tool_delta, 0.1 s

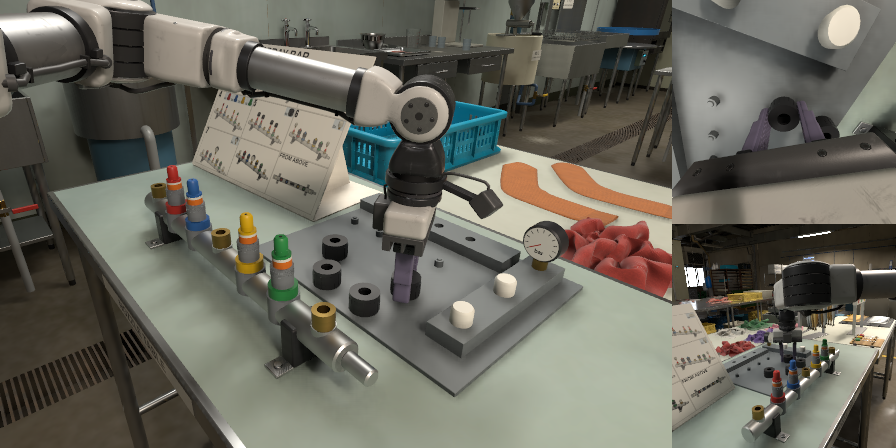R 93 328 488, -1 100 -1, -32 -1 -95, 37. Base. Camera 351, 0 45 89, 100 -1 0

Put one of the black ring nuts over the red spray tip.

R479499477500500480487 B500500500
